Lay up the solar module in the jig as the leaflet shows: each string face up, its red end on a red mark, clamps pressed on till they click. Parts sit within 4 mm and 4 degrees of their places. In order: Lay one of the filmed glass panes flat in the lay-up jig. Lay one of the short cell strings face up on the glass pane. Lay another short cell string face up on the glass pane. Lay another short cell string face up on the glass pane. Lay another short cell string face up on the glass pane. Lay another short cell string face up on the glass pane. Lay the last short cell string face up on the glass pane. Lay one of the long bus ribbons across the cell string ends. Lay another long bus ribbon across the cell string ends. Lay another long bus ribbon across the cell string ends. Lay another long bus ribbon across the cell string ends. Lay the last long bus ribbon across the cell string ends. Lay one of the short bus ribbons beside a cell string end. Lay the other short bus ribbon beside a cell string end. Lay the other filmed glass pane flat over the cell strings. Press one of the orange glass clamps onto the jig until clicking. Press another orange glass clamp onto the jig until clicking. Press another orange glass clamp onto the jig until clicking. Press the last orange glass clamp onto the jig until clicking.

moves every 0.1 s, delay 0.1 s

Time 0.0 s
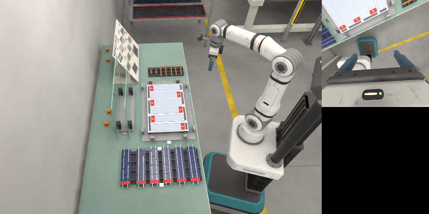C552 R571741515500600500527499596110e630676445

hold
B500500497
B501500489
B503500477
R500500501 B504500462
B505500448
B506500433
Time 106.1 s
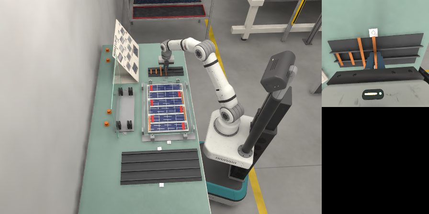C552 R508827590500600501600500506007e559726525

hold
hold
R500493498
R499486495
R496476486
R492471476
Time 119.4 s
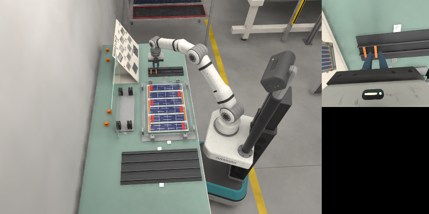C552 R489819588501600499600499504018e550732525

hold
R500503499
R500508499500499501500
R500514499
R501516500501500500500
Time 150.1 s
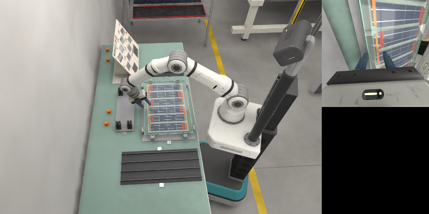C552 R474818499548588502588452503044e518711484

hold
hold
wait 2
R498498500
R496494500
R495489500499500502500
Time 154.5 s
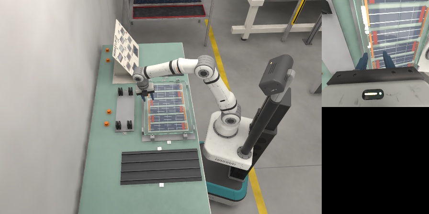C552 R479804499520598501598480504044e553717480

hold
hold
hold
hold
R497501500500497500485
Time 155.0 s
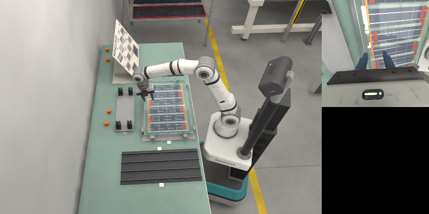C552 R479804499520598501598480504044e553718480

R492501500499494501500
R484502499499490502500
R478503498499486503500
R474504498499483503500
R472504498499481504500
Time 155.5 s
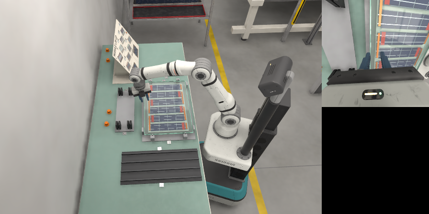C552 R470805499516599503596484524029e547721480

R471504498499481504500
R471503497499481504500
R471503497498481504500
R472503498498481504500
R472504498499481504500
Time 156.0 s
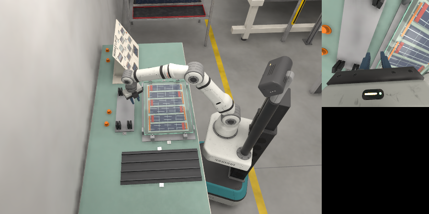C552 R454807498508600505582491556029e539728480

R472504497499481504500
R471504497499482504500
R471503497499482504500
R472503497499481504500
R472503497499481504500
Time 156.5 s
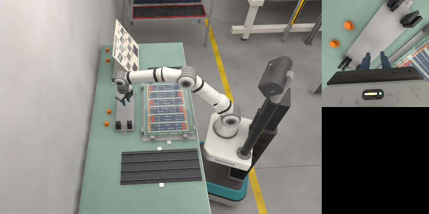C552 R439809497500600504559497581029e530737480

R472504498498481504500
R471504497498481504500
R472504498499481504500
R473505497500482504500
R475509497500482504500
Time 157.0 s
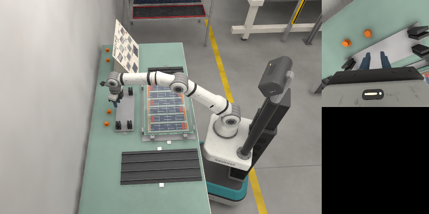C552 R424811495493600501528501596029e520749481

R477513497500482504500
R479516498501482505500
R481517499502483505500
R486513499502487504500
R491508499501492502500
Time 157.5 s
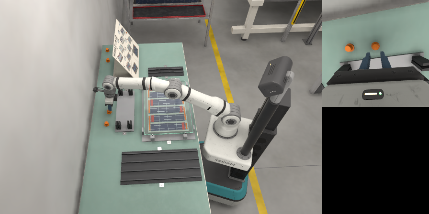C552 R414819494486599500497500600029e514760482

R496503499500496501500
hold
R500500500
hold
R500501500
R499505501
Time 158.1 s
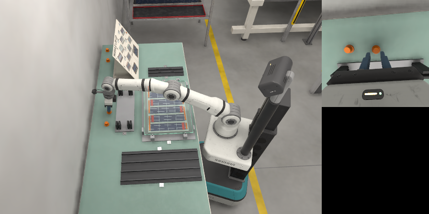C552 R413820494485599499494500600029e513762482

R497510501
R496516502500500501500
R495520501
R497516501
R498512500
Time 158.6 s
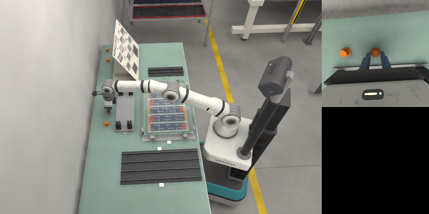C552 R411827495484599499494500600029e512766482

hold
R500501500
R500500500499500500471
hold
R500500500500500500500
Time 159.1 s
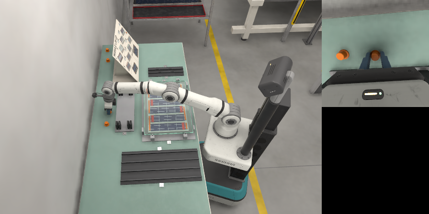C552 R410829495484599498494501600026e511766482

hold
hold
hold
R501495500
R503486499
R508470496
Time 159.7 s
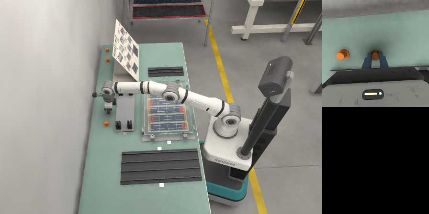C552 R411827495484599498494501600021e512765482

R514460491
R523461485
R531471479
R539483473
R545493470
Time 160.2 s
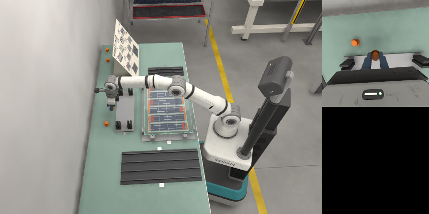C552 R422811487484599499494500600021e525742477

R548498468
R548499467500501499500
R548500467
R548500468
R548499468
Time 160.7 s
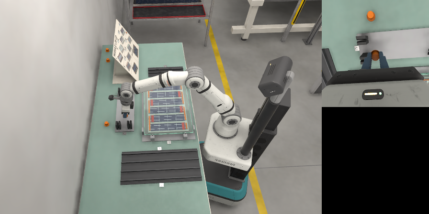C552 R446810470484599499495500600021e546722469

R548499467
R548500467
R547500468
R546503469
R543506471
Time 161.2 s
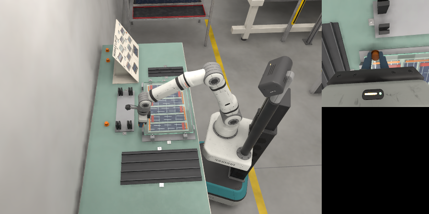C552 R471810453484599499495500600021e565711464

R532508478
R521507486
R510504494
R503501498
hold
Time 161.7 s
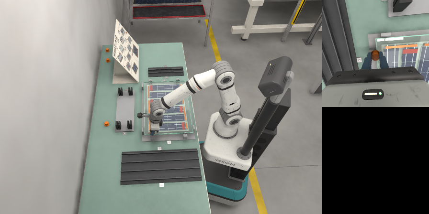C552 R484813445484599499494500600021e571709462

hold
R499503499
R499506498501501499500
R500508498
R500508499
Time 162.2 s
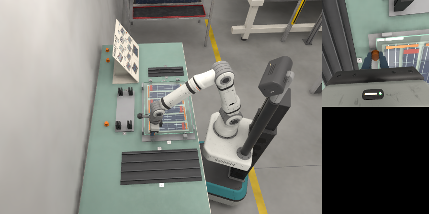C552 R484815444485599499495500600021e570710462

R501508500
R500509500
R500509500
R499508500
R499508500
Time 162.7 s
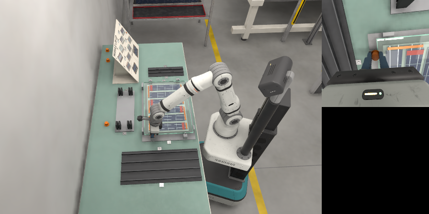C552 R484819444485599500495500600021e568710461

R499508500500500500500
hold
hold
R499504500
R499500500
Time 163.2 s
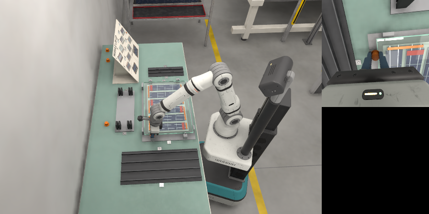C552 R484819444485599500495500600021e568710461

hold
R499499500
hold
hold
R499499500500500500514
R499500500500500500508
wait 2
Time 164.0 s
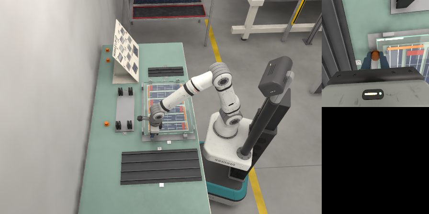C552 R483819444485599500495500600031e568711461

hold
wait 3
R500495500
R500490500
R500485500
R499483501
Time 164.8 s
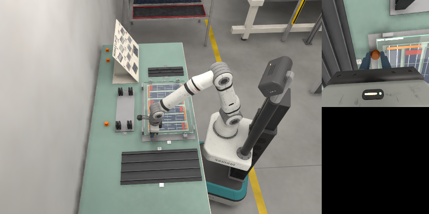C552 R483816444485599500495500600029e569710462

R494487503500499500500
R486492505
R471495510500498500500
R457496515500498500500
R449498519500498500500
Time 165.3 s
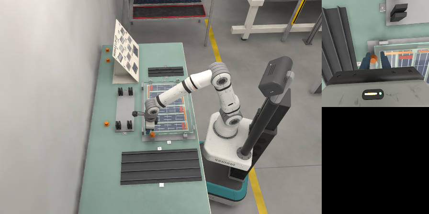C552 R472811448485599499493500600029e563712462

R446500519500498500500
R445500519500497501500
R445501519500497501500
R445501520500497501500
R445501519500497501500
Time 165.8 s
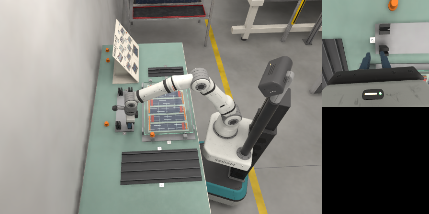C552 R443811458486599498488500599029e540726465

R445501519
R446503519500498500500
R450511518500497501500
R456519515500497501500
R469520511501498501500
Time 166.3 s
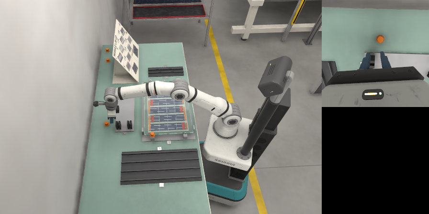C552 R417815468486599497483500599029e518752469

R480517507
R491508502500499501500
R497502500
hold
hold
R499505500
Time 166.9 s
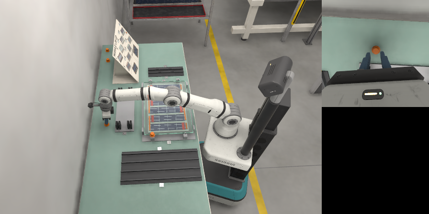C552 R411820470485599498482500598029e513762470

R498511501
R496518501
R496521501500500501500
R497518500
R499510500
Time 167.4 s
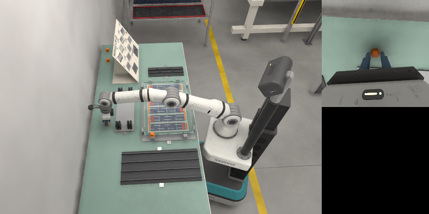C552 R410828470485599498482500598029e511765470

R499505500
hold
R500502500500500500471
hold
hold
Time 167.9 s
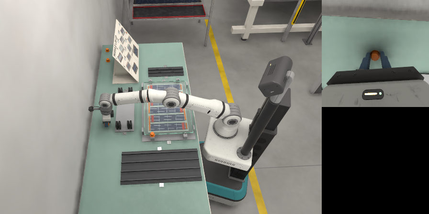C552 R409829470484599498482500598024e511765470

hold
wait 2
R501496500
R503487499
R509471499500501500500
R516459498
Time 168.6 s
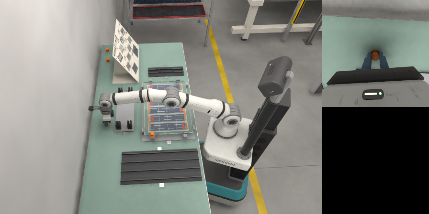C552 R410825470484599498482500598021e513761470

R526460495500501500500
R536470493500502500500
R547483491
R554493491500502499500
R557499490
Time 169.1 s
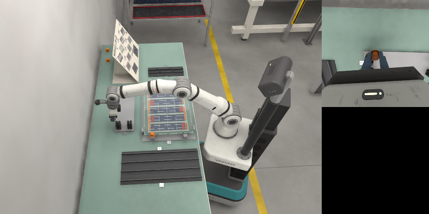C552 R428810467483599498485499599021e532734468

R558500490500502499500
R558499490
R558499490500501499500
R557500490500502499500
R557500490
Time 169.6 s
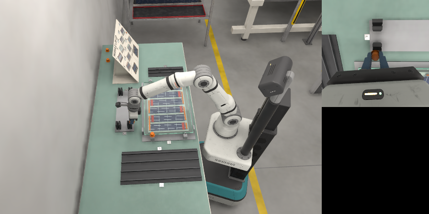C552 R459810461484599498488499599021e556716467

R557499489500502499500
R557499489
R557500489500501499500
R557500490500501499500
R557499490499502499500
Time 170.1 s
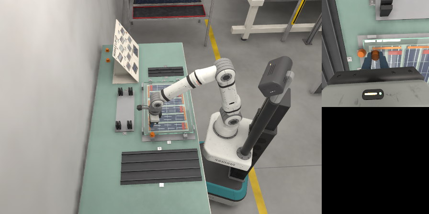C552 R489811455484599499490499600021e580706466

R557499490
R557500489500502499500
R557500489
R555503490500502499500
R551506491
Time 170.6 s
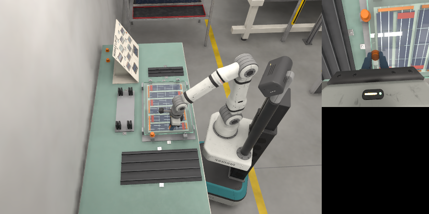C552 R519811450484599499494500600021e606703470

R538508493
R525507495
R511504498
R504501499500501500500
hold
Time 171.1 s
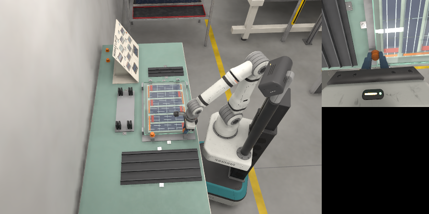C552 R533814447484599499495500600021e615704474

hold
R500502498500500499500
R500506497
R500508498
R500508499
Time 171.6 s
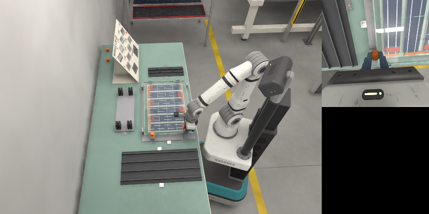C552 R534816446485599500495500600021e613704473

R500507500
R500508500
R500509500
R500509500
R500507500
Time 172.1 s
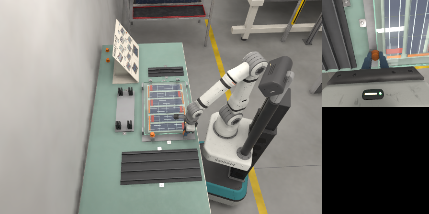C552 R534819446485599500495500600021e610704472

R499508500
hold
hold
R499503500
R499500500
R499499500
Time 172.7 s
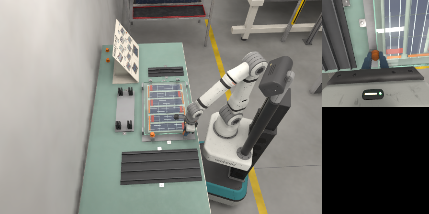C552 R534819446485599499495500600021e610704472

hold
hold
R499499500500500500515
R499499500500500500508
R499500500
hold
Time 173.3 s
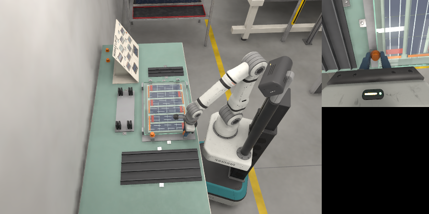C552 R533819446485599499495500600029e610704472

hold
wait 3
R500498500
R500493500e501494500
R500486500e500486500
R500479500e500480500
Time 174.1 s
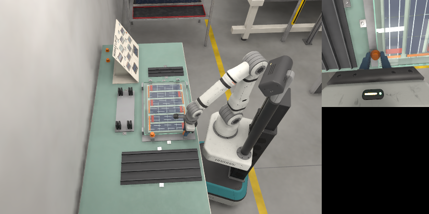C552 R533816446485599499495500600029e610701472

R500474500e503479501
R500474500e503479501
R500477500e501479500
R500480500e499479500
R500479500e500479500
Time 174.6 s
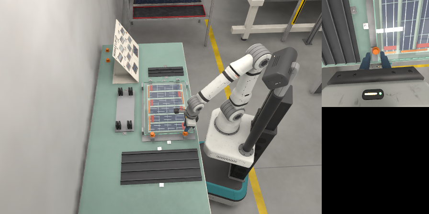C552 R533804446485599499495500600029e611690473

R501479500e500479500
R500479500e499479500
R500480500e499479500
R500480500e499479500
R500482500e497479499
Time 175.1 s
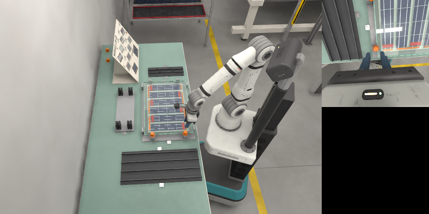C552 R533793446485599499495500600029e611679473

R500488500e495481498
R500495500e496490498
hold
hold
hold
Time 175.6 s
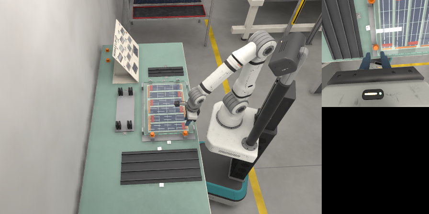C552 R533790446485599500495500600029e610674472

hold
hold
B499500495
B498500487
B496500476
R500500501 B495500464
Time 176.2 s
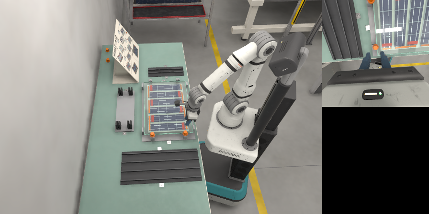C552 R534789447485599500497500600029e611674472

B493500452
B491501441
B490501431
B489501419
R500500501 B488501411
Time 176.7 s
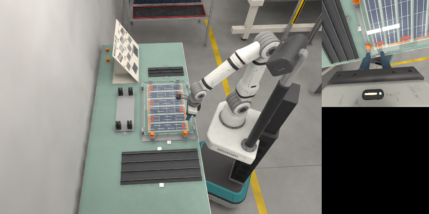C552 R536789459485599502512500599029e616674472

R500500501 B487502404
B486502397
B486502389
R499500502 B484504383
B484504382
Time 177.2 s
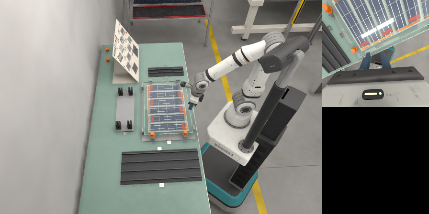C552 R544790477486599505538500593029e625674468

B487501382
B486504381
R500500501 B482510389
B486503405
B489500409
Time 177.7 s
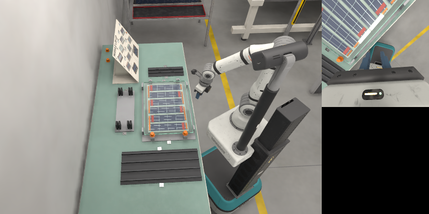C552 R560789497489599511567499574029e633674463

B487505412
B489505417
B492501423
B490505428
R497500496 B488507439
